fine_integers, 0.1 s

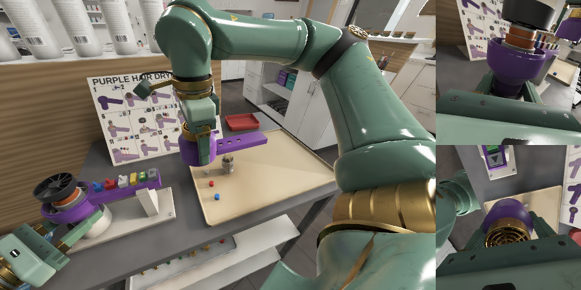R 427 -209 185, 0 1 -100, 93 -36 -1, 84. L 532 43 66, 40 -91 -8, -92 -40 0, 53. Base. Head -42 39. Camera 191 -58 409, 58 -52 -63, -67 -75 0
42738,-20949,18485,-25846,-17701,-49,8360,53182,4338,6602,15805,-10340,14552,5292,0,0,0,-7295,6746

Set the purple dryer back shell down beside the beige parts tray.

40722,-25986,17228,-25875,-17716,96,7349,53157,4341,6367,15860,-10436,14492,4380,15,-17,3,-7275,6746
